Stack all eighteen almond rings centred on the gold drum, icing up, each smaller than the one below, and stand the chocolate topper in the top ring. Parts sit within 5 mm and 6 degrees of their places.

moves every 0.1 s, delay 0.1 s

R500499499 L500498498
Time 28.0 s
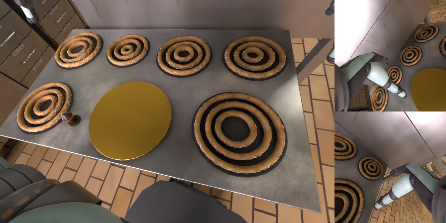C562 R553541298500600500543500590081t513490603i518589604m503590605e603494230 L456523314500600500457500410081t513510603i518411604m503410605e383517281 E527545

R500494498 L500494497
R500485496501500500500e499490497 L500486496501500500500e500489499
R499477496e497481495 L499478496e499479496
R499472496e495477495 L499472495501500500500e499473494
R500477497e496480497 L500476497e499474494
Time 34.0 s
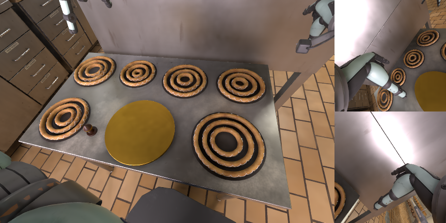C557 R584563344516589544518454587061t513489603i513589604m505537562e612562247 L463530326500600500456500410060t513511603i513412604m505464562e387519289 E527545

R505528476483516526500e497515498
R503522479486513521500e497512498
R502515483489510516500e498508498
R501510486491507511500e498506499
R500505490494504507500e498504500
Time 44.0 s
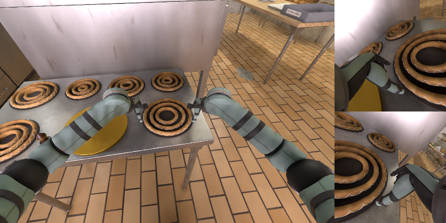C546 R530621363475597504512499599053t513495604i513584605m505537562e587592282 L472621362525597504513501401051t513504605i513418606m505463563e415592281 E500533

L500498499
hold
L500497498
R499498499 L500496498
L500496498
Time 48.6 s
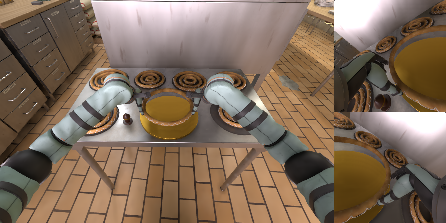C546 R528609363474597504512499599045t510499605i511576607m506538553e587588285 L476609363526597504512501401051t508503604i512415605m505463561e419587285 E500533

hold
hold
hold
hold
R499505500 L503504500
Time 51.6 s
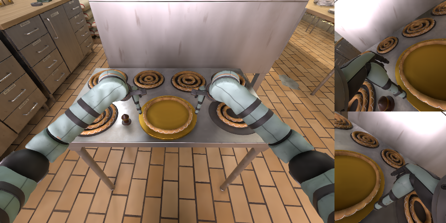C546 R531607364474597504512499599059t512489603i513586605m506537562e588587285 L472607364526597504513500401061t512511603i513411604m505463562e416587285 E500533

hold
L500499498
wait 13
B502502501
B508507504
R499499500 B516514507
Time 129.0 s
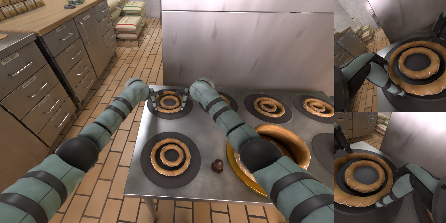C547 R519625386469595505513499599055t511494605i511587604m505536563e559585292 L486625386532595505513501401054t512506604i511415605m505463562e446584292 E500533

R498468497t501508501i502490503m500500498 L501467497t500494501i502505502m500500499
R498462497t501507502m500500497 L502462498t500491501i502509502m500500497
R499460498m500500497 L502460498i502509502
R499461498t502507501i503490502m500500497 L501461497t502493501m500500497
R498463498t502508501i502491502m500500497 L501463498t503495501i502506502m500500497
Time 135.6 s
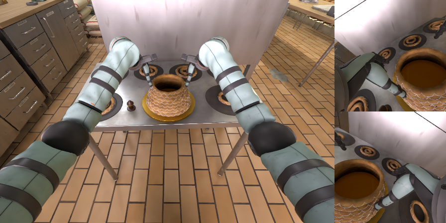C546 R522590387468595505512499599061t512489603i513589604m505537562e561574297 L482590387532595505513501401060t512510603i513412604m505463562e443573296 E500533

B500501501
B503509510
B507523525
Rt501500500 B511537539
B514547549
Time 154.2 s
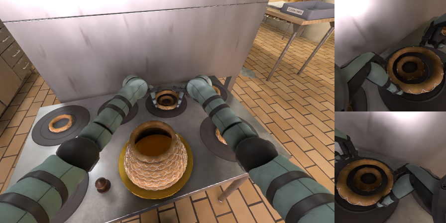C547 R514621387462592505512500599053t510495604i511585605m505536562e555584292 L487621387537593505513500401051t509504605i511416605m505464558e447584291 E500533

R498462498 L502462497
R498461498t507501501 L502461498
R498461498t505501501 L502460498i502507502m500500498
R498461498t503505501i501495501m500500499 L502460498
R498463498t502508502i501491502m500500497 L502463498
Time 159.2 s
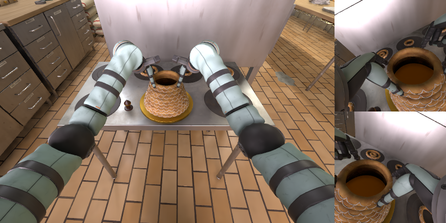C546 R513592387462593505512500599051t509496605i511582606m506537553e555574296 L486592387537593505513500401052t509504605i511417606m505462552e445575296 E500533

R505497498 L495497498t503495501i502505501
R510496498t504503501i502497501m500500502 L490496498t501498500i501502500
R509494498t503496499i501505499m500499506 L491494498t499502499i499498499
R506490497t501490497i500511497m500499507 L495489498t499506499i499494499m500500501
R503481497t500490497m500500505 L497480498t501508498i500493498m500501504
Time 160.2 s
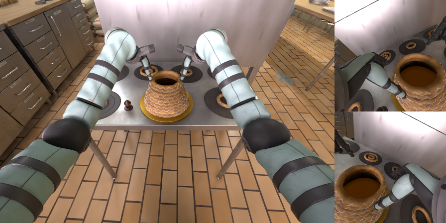C546 R516583387462592505512500599061t512489603i513589604m506536562e557571297 L483583387537593505513500401061t512511603i513411604m505463559e444572297 E500533

hold
hold
hold
hold
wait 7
B503497500
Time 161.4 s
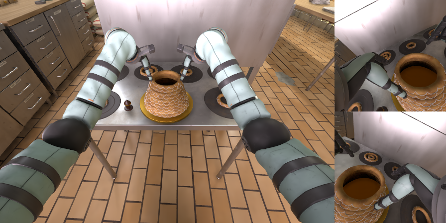C547 R516583387462592505512499599061t512489603i513589604m506536562e557571297 L483583387537593505513500401061t513510603i513411604m505463562e444572297 E500533

B509490499
B515483499
B520477499
B526471498
B531466497
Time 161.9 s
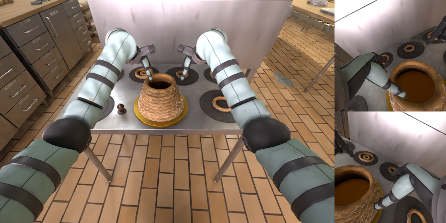C546 R517583387462593505512499599061t512489603i513589604m506536562e556571297 L483584387537593505513500401061t513510603i513411604m505463562e443571296 E500533

B535461497
B539457497
B542454497
B543452497
B544450497
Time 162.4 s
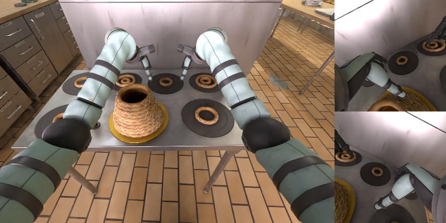C546 R517583387462593505512499599061t512489603i513589604m506536562e554571295 L483583387537593505513500401061t513510603i513411604m505463562e441571294 E500533

B545450497
B545450496
B543452496
B541454497
B538457497
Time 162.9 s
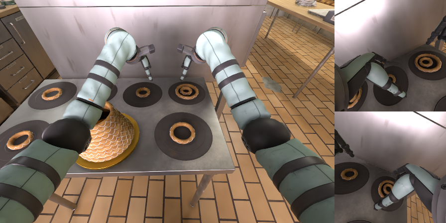C547 R516583387462592505512500599061t512489603i513589604m506536562e554571295 L483584387537593505513500401061t513510603i513411604m505463562e441571294 E500533

B535462497
B531467498
B526472498
B520477499
B514484499
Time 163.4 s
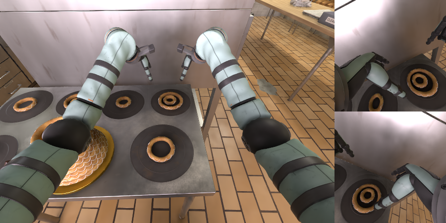C547 R516583387462592505512500599061t512489603i513589604m506536562e555571295 L482584386537593505513500401061t513510603i513411604m505463562e442572295 E500533

B508491499
hold
hold
hold
hold
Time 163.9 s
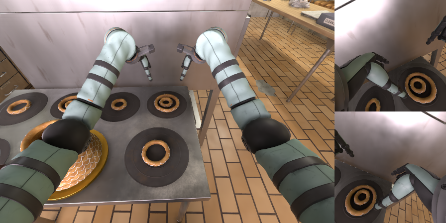C546 R516583387462593505512499599061t512489603i513589604m506536562e557571297 L483583387537593505513500401061t513510603i513411604m505463562e444572297 E500533

hold
hold
hold
hold
hold
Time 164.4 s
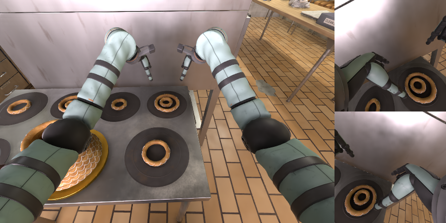C547 R516583387462592505512499599061t512489603i513589604m506536562e557571297 L483583387537593505513500401061t513510603i513411604m505463562e444572297 E500533

hold
hold
hold
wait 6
R500507498t500506502i500497501 L500507498t500495502i500505502
R500517497i500495501 L501517497t500491503i500510503m500500499
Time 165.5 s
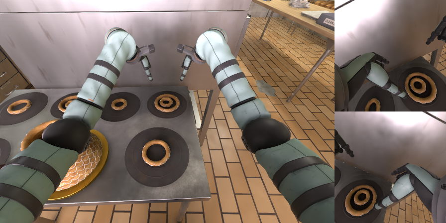C546 R516584387462592505512499599061t512489603i513589604m506536562e557571297 L483584387537593505513500401060t513510603i513411604m505463562e444572297 E500533

R499528497500500501500 L502528497500500499500t500495501i500504501m499500500
R498536497t500507501i500497501 L502536497t500496501i500504501m500500499
R499542496500500501500t500501500i500500501 L502541496501500499500t500494501i500505501m500500497
R499544496 L503543496501500498500i500505501
R499542496501500501500 L503541496t500495501m500500497
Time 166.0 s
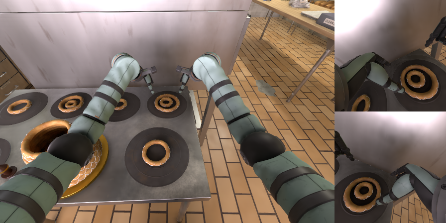C547 R516603386461592505512500599050t513497605i513584606m506536562e558580294 L484604386539592506513501401045t513501606i513423607m505463560e443581293 E500533

R499537497501500502500 L502537496m500500497
R499528497i500502499 L501528497500500499500
R499517497 L501518497m500500497
R500508497i500503499 L501507497
Ri500503499 L500500498m500500498
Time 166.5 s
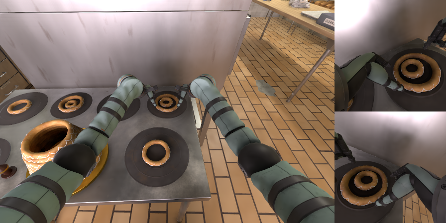C547 R515620385459591505512499599051t513495605i513581606m506536562e558587290 L485620385540591505513500401041t513497606i513426608m505463556e444588290 E500533

Lm500500498
hold
Lm500499498
hold
R500502499 L500502499
R501509500 L500509500
R501512500 L500512500
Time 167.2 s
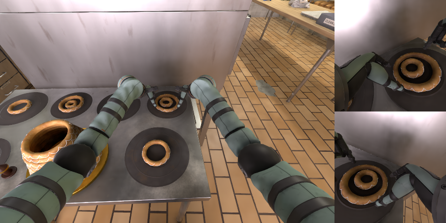C546 R515621386459591506512499599050t513495605i513580606m506536562e557588290 L485621385540591505513500401041t513497606i513426608m505462553e444588290 E500533

R499510499 L501510499501500500500
R497506498 L503506499
R494502498 L506502499
R492500499 L509502498
R492500500t500502500 L511503499
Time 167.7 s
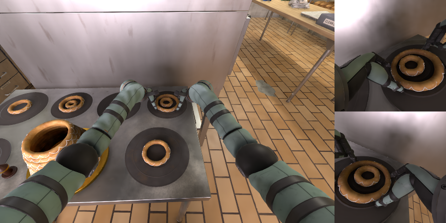C546 R514626386459591506512499599050t512495605i513580606m506536562e556587291 L486626387540591506513501401042t511498606i513426608m505462553e446587291 E500533

R493499500t502506501i500499500m500500499 L510502499
R495498499t504510502i501495501m500500497 L508501498
R496494499 L506497498
R496488499t505509502i503495501m500500497 L505490498
R497479498m500500497 L505480498
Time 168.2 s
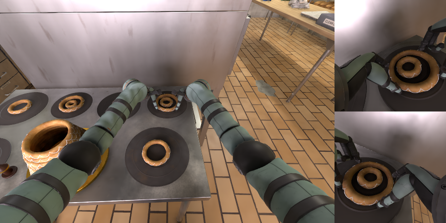C546 R512625387460591505512500599050t508496604i510581606m506536560e554586291 L488625387540592505513500401043t507498606i510424607m505462553e447586291 E500533

R497471496 L504471497
R496466496 L504466496
R496465497m500500497 L504464497
R496465497 L504464498
R496464498 L504464498
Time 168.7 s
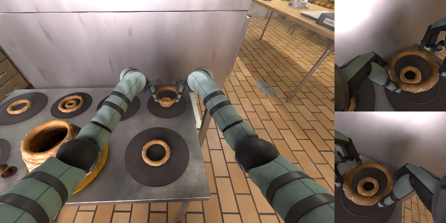C546 R512611387460591506513499599050t508496604i510581606m506537556e555584292 L488611386540592506513501401043t507498606i510424607m505462553e446584292 E500533

R496463498m500501498 L504464497
R496463497 L504464497
R497465497 L504464498
R497468498 L504468498
R496474498 L504473497
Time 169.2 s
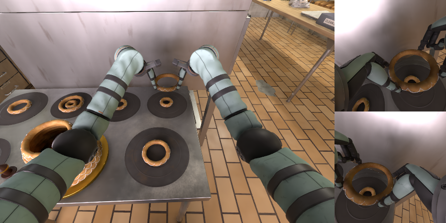C546 R512593387460591506513499599051t508496604i510581606m506538553e555577295 L488593386540592506513501401043t507498606i510424607m505462553e447577295 E500533

R496480497 L504479497
R496486497 L504486498
hold
hold
hold
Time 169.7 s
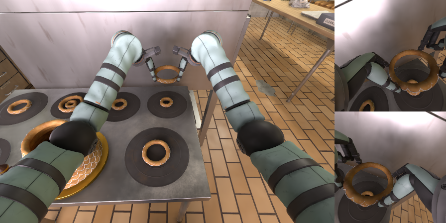C546 R512584387460591506513499599051t508496604i510581606m506538553e554573297 L488584386540592506513501401043t507498606i510423607m505462553e447573296 E500533

B499502500
B494506501
B487513502
B481520503
B476526504
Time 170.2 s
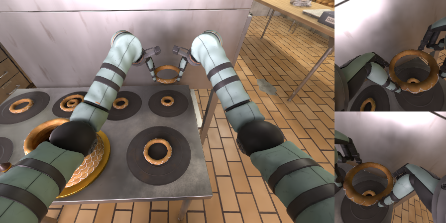C547 R512585386459591506513500599051t508496604i510581606m506538553e553572295 L487585386539592506513501401043t507498606i510423607m505462553e446573295 E500533

R493496495 B470531505
B465536506
R496498497 B461541507
B458544507
B456546508
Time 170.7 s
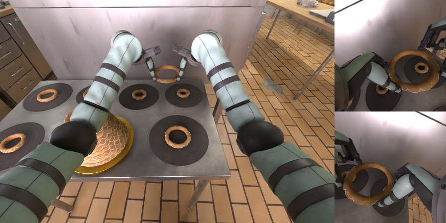C547 R512584386460591506513499599051t508496604i510581606m506538553e553573296 L488584386540592506513501401043t507498606i510423607m505462553e447573296 E500533

B454548508
L504498497 B454549508
B454548508
B456546508
B458543507
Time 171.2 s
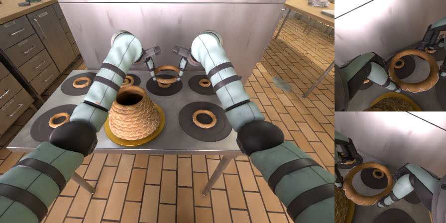C546 R512584387460591506513499599051t508496604i510581606m506538553e554572297 L488584386540591506513501401043t507498606i510423607m505462553e448573296 E500533

B461540507
B465537506
Rt507507502i503494502 B470532505
B475526504
B481520503
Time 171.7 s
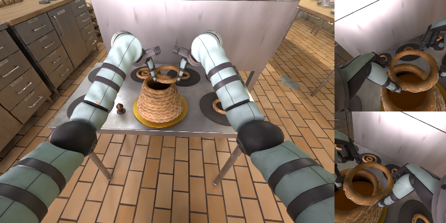C546 R512584387460592506513499599051t508496604i510581606m506538553e555572297 L488584387540591506513501401043t507498606i510423607m505462553e448573297 E500533

B488513502
B494506501
hold
hold
hold
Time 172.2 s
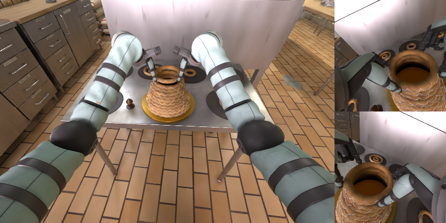C546 R513584387460591506513499599051t508496604i510582606m506538553e554572297 L488584387540591506513501401043t507498606i510423607m505462553e448573297 E500533

hold
hold
R496499497 L503499497
R497502499 L504501499
R497504499 L505503499
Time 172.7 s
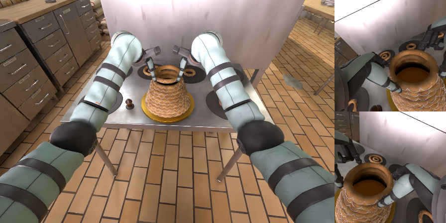C546 R512584387460591506512499599051t508496604i510582606m506538553e554573297 L488585386540591506513501401043t507498606i510423607m505462553e447573296 E500533

R496505498 L504505498
R496505497 L504505497
R496503497 L504503497
R496501497
hold
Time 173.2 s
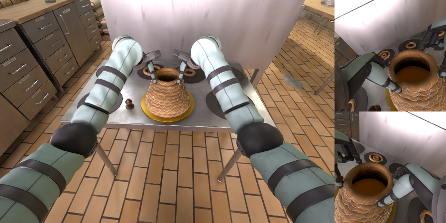C547 R512588387460591506512499599051t508496604i510582606m506538553e554574296 L488588387540592506513501401043t507498606i510423607m505462553e447574296 E500533

hold
hold
R503497498t504503501i502497501 L498498497t506501500i503500500m500500501
R508496498t500499500i500501500 L492496497t506506499i503495499m500501504
R508493498 L492494498t504511498i502489498m500501507
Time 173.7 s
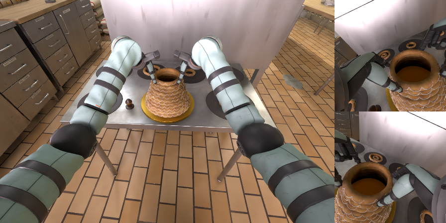C547 R513588387459591506512499599050t510497605i511581606m506538553e555574296 L487588386540591506513501401043t510498606i512424607m505462553e447575296 E500533

R507490497t498497499i499504499 L494491498t501511497i500486496m500499506
R510487497t502494499i501506499m500499504 L491487497i500489497m500500505
R515484497t503494499i502506499m500500505 L485484496t500504499m500500504
R524484490500499499500t503496499m500500505 L475484490500500501500
R532485482500498497500t502498499m500500505 L467486482500502503500
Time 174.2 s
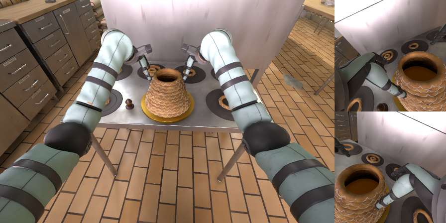C547 R520582386459591506512499599058t511491604i512587604m506537557e558573297 L480582385540591506513501401061t513510603i513412604m505463562e444574296 E500533

R536490475500496493500t502499500m500500504 L464490476500505506500
R536495471500493490500i501501500m500500503 L463494471500507510500
R536498469500490488500 L464497469500509512500
R536498469499490487500 L464498469499510513500
R536498470499490486500 L464498470499511514500
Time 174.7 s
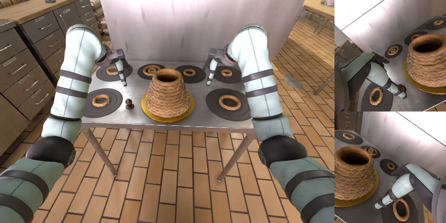C546 R540579372475597503499497600061t513489603i513589604m506537562e570582293 L460579371526597503501503400061t513511603i513411604m505463563e431582292 E500533

R535498470499489486500 L464497470499511514500
R533498470499490488500 L465497470499509512500
R531498473499492489500 L468498473499508511500
R525499479499494492500m500500501 L475498479499506508500
R517499485499497495500 L483498485499504505500
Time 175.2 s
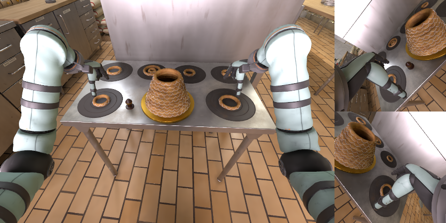C546 R559578357497600501482499598061t513490603i513589604m506537562e583587287 L441579356503600501483501401061t513511603i513411604m505463563e418587286 E500533

R508499492 L492499492
R502499497500499499500
L500498499500500500500
L500498499
hold
hold
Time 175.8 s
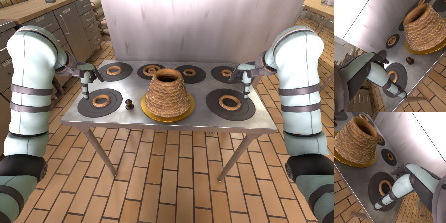C546 R562579354500600500479500598061t513490603i513589604m506537563e587588285 L437579354500600500481500402061t513511603i513411604m505463563e414588284 E500533

Lt500502499i501496499m500500504
Lt500509496i502489495m499490520
Lt500516491i503485492m498461534
Lt499516489i504482487m498434524
Lt499512490m499436506
Lt500506494
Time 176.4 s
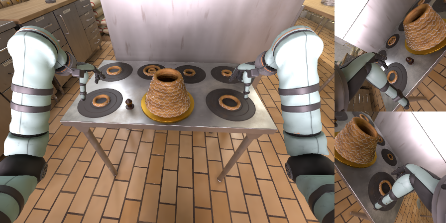C546 R562579354500600500480500598061t513490603i513589604m506537563e587588285 L437579354500600500481500402081t512527594i516395595m503415599e414588284 E500533

Lt501503496
hold
hold
Rt500497499i500504499m499500504
Rt500490495i502511494m498510520
Rt500484491i503515492m498539534
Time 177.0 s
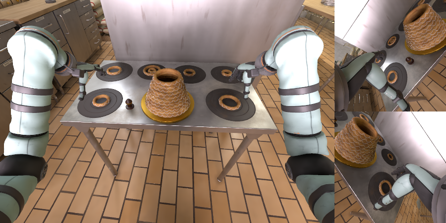C546 R562579354500600500480500598061t513489603i513589604m505537564e587588285 L437579354500600500481500402081t513531589i518390590m503389590e414588284 E500533

Rt499484488i504518487m498566524
Rt498489490m500564506
Rt498494494
Rt501497497i501504496
Rm500504498
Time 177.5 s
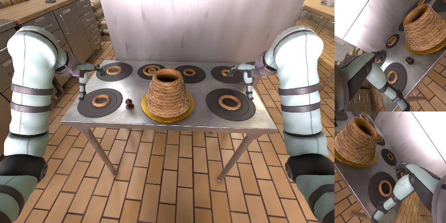C546 R562579354500600500480500598081t511470590i517608591m503607593e587588285 L437579354500600500481500402081t513531589i518390590m503389590e414588284 E500533

hold
B505500500
B514501499
B523502498
B532503497
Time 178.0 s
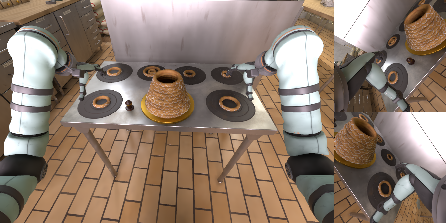C546 R562578355500600501480499598081t513469589i518610590m503611591e586588287 L437578355500600501481501402081t513531589i518390590m503389590e414588286 E500533

B540503497
B546503496
B551504496
B554504495
B557504495
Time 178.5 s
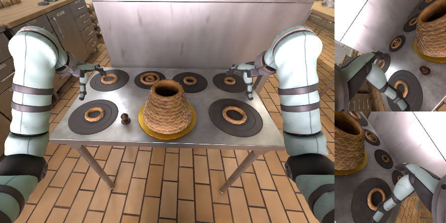C546 R562579355500600500480500598081t513469589i518610590m503611591e586588286 L437579354500600500481500402081t513531589i518390590m503389590e414588284 E500533

B557504495
R500498499 B556504495
B553504496
B548504496
B542503496
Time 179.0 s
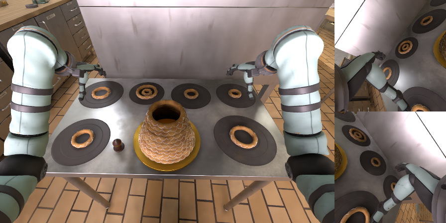C547 R562579354500600500480500598081t513469589i518610590m503611591e587587284 L437579354500600500481500402081t513531589i518390590m503389590e414587283 E500533

B535503497
B527502498
B518501499
B509501499
hold
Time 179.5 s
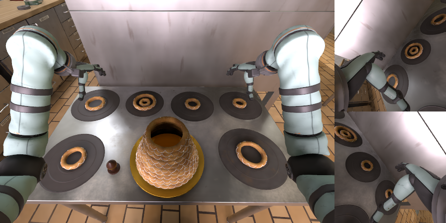C547 R562579354500600500480500598081t513469589i518610590m503611591e587587284 L437579353500600500481500402081t513531589i518390590m503389590e414587283 E500533

hold
hold
hold
hold
hold
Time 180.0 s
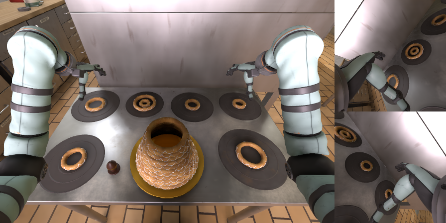C546 R562579355500600500480500598081t513469589i518610590m503611591e587588286 L437579354500600500481500402081t513531589i518390590m503389590e414588284 E500533

hold
hold
hold
R503505491t500501501i500499501m500499501 L507505505
R507512483500499500500 L515512513
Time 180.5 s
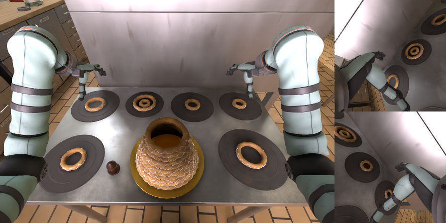C546 R562579354500600500480500598081t513469589i518610590m503611591e587587285 L437579354500600500481500402081t513531589i518390590m503389590e414588284 E500533

R511519474500495500500 L523518519
R514525467500491500500 L528524524501499500500
R516528463500488501500e512530465 L531527528
R516529461500487501500e508530462 L533528529501499500500
R516530461500486500500e507528460 L533529529502498500500
